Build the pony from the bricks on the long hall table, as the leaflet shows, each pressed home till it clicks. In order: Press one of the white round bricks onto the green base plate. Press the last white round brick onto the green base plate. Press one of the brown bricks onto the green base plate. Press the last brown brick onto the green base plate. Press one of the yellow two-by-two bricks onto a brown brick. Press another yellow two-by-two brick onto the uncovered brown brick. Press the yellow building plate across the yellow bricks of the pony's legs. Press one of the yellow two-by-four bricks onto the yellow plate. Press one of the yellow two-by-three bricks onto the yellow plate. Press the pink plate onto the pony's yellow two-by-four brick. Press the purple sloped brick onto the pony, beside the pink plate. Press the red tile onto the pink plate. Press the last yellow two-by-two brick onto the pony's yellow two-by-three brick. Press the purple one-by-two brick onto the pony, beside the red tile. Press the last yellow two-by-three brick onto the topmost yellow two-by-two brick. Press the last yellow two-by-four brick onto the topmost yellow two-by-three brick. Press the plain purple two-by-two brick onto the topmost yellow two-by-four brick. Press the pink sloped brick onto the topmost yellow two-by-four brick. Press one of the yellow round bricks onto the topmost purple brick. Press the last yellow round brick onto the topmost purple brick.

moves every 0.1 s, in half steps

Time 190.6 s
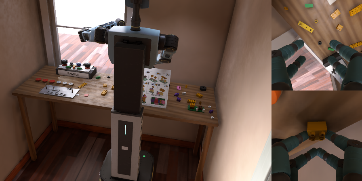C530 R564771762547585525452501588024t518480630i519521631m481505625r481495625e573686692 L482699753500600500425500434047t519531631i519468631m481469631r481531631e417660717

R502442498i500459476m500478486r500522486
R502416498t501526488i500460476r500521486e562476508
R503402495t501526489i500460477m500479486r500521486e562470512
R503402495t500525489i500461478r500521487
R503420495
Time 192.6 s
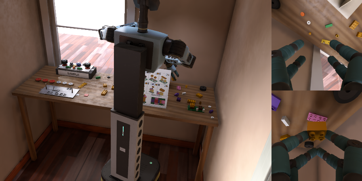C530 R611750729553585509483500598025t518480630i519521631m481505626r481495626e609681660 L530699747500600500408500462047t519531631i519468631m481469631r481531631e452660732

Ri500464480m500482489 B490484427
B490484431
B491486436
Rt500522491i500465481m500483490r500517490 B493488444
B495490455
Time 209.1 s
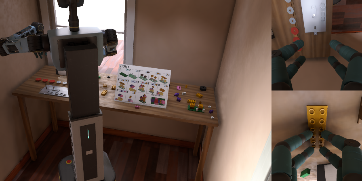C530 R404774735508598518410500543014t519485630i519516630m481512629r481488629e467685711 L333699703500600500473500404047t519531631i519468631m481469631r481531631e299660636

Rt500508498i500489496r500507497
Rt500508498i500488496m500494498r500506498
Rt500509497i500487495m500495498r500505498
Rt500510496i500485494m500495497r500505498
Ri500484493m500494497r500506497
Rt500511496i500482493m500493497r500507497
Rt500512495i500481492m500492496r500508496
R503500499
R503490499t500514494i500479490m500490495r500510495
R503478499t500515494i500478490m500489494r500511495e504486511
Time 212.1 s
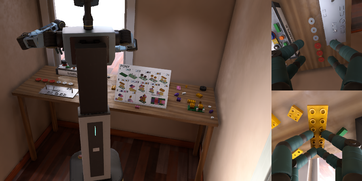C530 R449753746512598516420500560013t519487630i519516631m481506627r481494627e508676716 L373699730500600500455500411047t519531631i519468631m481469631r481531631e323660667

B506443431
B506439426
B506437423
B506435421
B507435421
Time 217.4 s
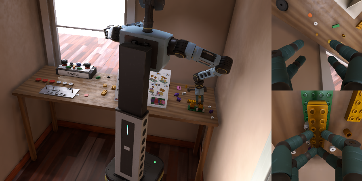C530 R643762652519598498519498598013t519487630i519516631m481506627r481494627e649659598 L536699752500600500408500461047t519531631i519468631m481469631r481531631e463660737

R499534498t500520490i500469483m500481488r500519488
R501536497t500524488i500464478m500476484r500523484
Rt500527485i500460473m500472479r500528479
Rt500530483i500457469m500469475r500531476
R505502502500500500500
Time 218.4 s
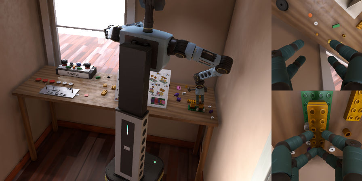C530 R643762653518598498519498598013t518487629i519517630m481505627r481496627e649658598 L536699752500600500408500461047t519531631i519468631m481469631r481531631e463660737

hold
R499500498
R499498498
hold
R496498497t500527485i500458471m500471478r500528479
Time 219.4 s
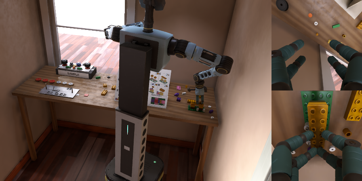C530 R643762653519598498520498598013t518487630i519517631m481506628r481495627e649658598 L537699752500600500408500461047t519531631i519468631m481469631r481531631e463660737

R499510498t500518491i500470484m500483489r500517490
Rt500521489i500467481m500479486r500520487
Rt500523488i500464478m500476484r500523484
Rt500526485i500460473m500473480r500527480
Rt500528483i500457469m500470476r500530477
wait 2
R499504498r500529477
R499498498
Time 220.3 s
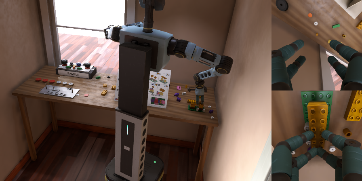C530 R643762653518598499520498598013t518487630i519517631m481505627r481496627e649658598 L536699752500600500408500461047t519531631i519468631m481469631r481531631e463660737

hold
R499496498
Rt500526485i500459473m500473480r500526480
R499498498t500521489i500466480m500479486r500520487 L496498497
R499502498t500515493i500474487m500487492r500512493
R500506500t500513495i500478490m500490495r500509495
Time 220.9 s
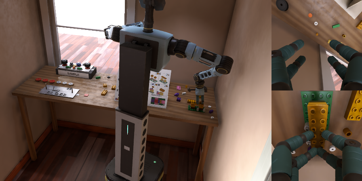C530 R643762653519598498519498598013t518487630i519517631m481505627r481495627e649658597 L537699752500600500408500461047t519531631i519468631m481469631r481531631e463660737

R498506501
R498508501t500515493i500475488m500487493r500512493
Rt500518492i500471485m500483490r500516491
Rt501521489i500467481m500479486r500520487
Rt501524487i500463477m500476483r500524484
Rt500526485i500460473m500473480r500527480
Rt500529482i500457468m500470476r500530476
hold
R497506499
R497502499
R497498499
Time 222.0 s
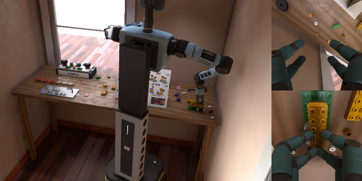C530 R643762653518598498520498598013t518487630i519517631m481505627r481495627e649658598 L537699752500600500408500461047t519531631i519468631m481469631r481531631e463660737

R497496499
R499494498
Rt501527485i500459472m500472479r500527480
Rt500522489i500465480m500479486r500521487
Rt500516493i500473487m500486492r500513493
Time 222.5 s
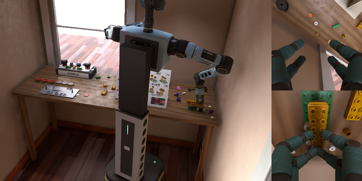C530 R643762653519598498519498598013t518487630i519517631m481505627r481495627e649658597 L537699752500600500408500461047t519531631i519468631m481469631r481531631e463660737

Rt500513495i500477490m500490495r500509496
hold
Ri500478490m500490495r500510495
hold
hold
R497502499t500513495i500480491m500491496r500509496
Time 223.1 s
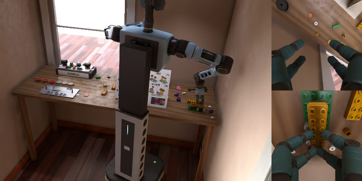C530 R644762653519598498519498598013t518486630i519516631m481506627r481494627e649658597 L537699752500600500408500461047t519531631i519468631m481469631r481531631e463660737

R497504499r500508496
R497508499t500512495m500492496
R499510498i500481492
R499512498t500513495i500479491m500490495r500509495
R499516498t500515493i500475488m500487492r500513493
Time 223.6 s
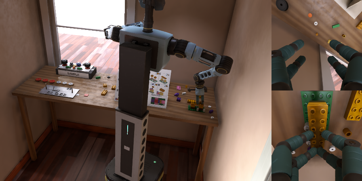C530 R643762653519598498520498598013t518487630i519516631m481506628r481494627e649658598 L536699752500600500408500461047t519531631i519468631m481469631r481531631e463660737

R499520498t500518491i500471485m500483490r500516490
R499522498t500520490i500468482m500480487r500519488
Rt501524487i500463477m500476483r500524483
Rt501528484i500459471m500471478r500529478
Rt501529483i500458470m500471477r500529477
Ri500458469m500470476r500529477
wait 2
R499512498t500526486i500461474m500474481r500526481
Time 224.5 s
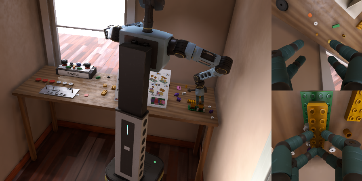C530 R644763653518598499519498598013t518486630i519516631m481505627r481495627e649659598 L536699752500600500408500461047t519531631i519468631m481469631r481531631e463660737

R499508498t500510495i500479490m500492495r500507495
R499506498t500490500i500505499m500517503r500483503
R499500498t500483501i500515500m500526504r500474504
R498488496t501481502i500519501
R496472497t501486501i500519501
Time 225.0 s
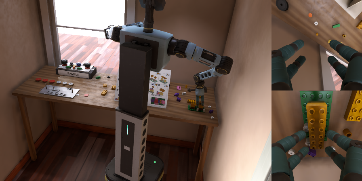C530 R644763653518598498519498598043t519470631i519529631m481527631r481473631e649659598 L537699752500600500408500461047t519531631i519468631m481469631r481531631e463660737

R493458508501502502500t500496501i500507501
R486454522500502504500t500501500i500501500
R479464553501504511500i500498500
R468480580502506517500i500498500
R460502597502508521500
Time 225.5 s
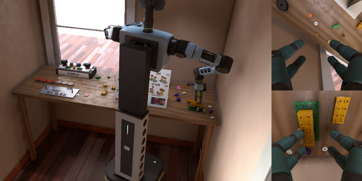C530 R640756662512599499522499598047t519469631i519532631m481531631r481469631e650658600 L537699752500600500408500461047t519531631i519468631m481469631r481531631e463660737

R460518600502508521500
R465534584502506519500e497542575
R474540561504506513500
R484532535504504509500
R490518516
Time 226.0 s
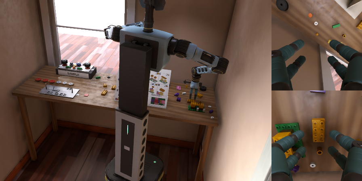C530 R634762676501600499526500596046t519469631i519531631m481531631r481469631e649666613 L537699752500600500408500461047t519531631i519468631m481469631r481531631e463660737

hold
hold
hold
hold
R502516499t500503500i500496500m500496500r500504500
R502532499500498500500t500508499i500488498m500488498r500512498
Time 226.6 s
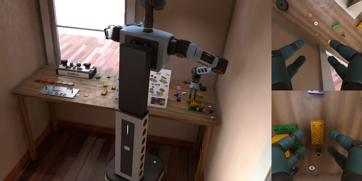C530 R634764677500600500527500596043t519470631i519530631m481529631r481471631e649667614 L537699752500600500408500461047t519531631i519468631m481469631r481531631e463660737

R500546500t500504499i500494499m500494499r500506499
R500550500t500499500i500501500m500502500r500498500
R499544498i500505501r500494501
R497534499500500500500
R499522498
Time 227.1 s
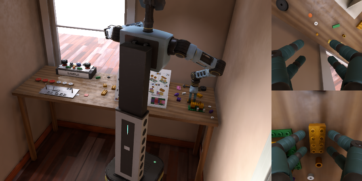C530 R634773677500600500526500597041t519471631i519528631m481529631r481472631e647672617 L537699752500600500408500461047t519531631i519468631m481469631r481531631e463660737

R497514499
hold
R499502498
hold
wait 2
Rt500512500i500488500m500489500r500511500
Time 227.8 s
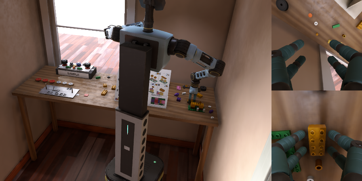C530 R634774677500600500526500597041t519471631i519529631m481529631r481471631e647673617 L537699752500600500408500461047t519531631i519468631m481469631r481531631e463660737

hold
R497498499t500512500i500488500m500488500r500512500
Rt500504498i500491497m500493498r500507498
Rt500517492i500472487m500474488r500525489
Rt500527485i500458473m500459475r500540475
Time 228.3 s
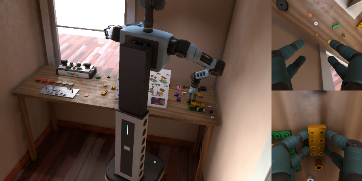C530 R634774677500600500526500597026t519479631i519521631m481521631r481479631e647673617 L537699752500600500408500461047t519531631i519468631m481469631r481531631e463660737

Rt500530483i500456469m500457471r500543471
Ri500456470
Rt500529485
Rr500541472
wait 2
R499484498
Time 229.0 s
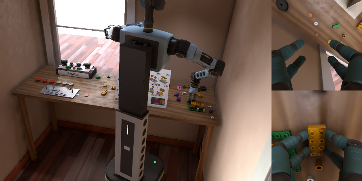C530 R634774677500600500526500597024t519480630i519521631m481521631r481480630e647673617 L537699752500600500408500461047t519531631i519468631m481469631r481531631e463660737

R499466498
R498444492
R497430479500498500500
R494422456500496500500
R491422431500494500500
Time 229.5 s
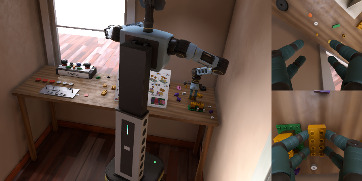C530 R634764674500600500525500597024t519480630i519521631m481521631r481480630e649667612 L537699752500600500408500461047t519531631i519468631m481469631r481531631e463660737

R488436410500492500500
R488456401498492501500
R489490414498494501500
R493516439
R497524466
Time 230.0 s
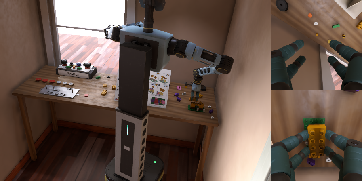C530 R632757657500600500521500598024t519480630i519521631m481521631r481480630e650657598 L537699752500600500408500461047t519531631i519468631m481469631r481531631e463660737

hold
hold
R498500496
hold
hold
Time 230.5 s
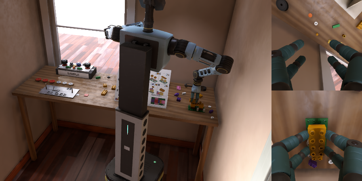C530 R632759656500600500520500598024t519480630i519521631m481521631r481480630e649658597 L537699752500600500408500461047t519531631i519468631m481469631r481531631e463660737

hold
Rt500528486i500456469
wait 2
R496504497504498498500
R495508498505498497500
R495510498
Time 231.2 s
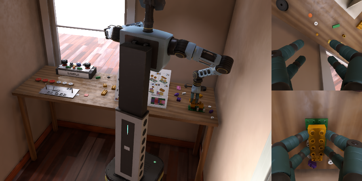C530 R632760656501600501520499598024t519480630i519521631m481521631r481480630e649658597 L537699752500600500408500461047t519531631i519468631m481469631r481531631e463660737

R497508499
R499506498
R499506498
R499510498
R499514498
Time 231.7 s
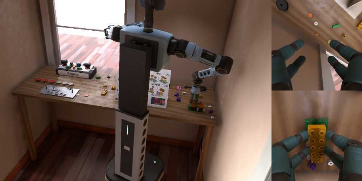C530 R632761656501600502520498598024t519480630i519521631m481521631r481480630e649658597 L537699752500600500408500461047t519531631i519468631m481469631r481531631e463660737

R499520498
R499524498
R499524498500500500500
Rt500529485i500457471
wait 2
R499516498t500523490i500465480m500466481r500534482
R499512498t500508498i500487496m500487496r500513496
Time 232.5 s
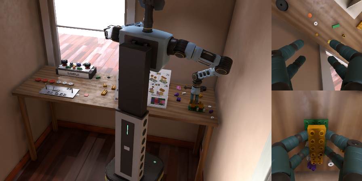C530 R632762656502600502520497598024t519480629i519520631m481520630r481480630e649659598 L536699752500600500408500461047t519531631i519468631m481469631r481531631e463660737

R499510498t500499500i500501500m500501500r500499500
R499506498t500497500i500503500m500503500r500497500
R499502498t500495500i500505500m500505500r500495500
R499492498t500491501i500509500m500509500r500492501
R498470496r500492501
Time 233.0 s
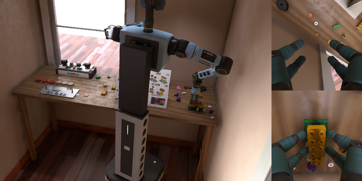C530 R632762656501600502520498598040t519472630i519528631m481528631r481473630e649659598 L537699752500600500408500461047t519531631i519468631m481469631r481531631e463660737

R501450502500502500500t500496501i500505500r500495501
R513440527500510500500
R528440558500522500500
R542452586500534500500e511504546
R551466604498542501500e510522566
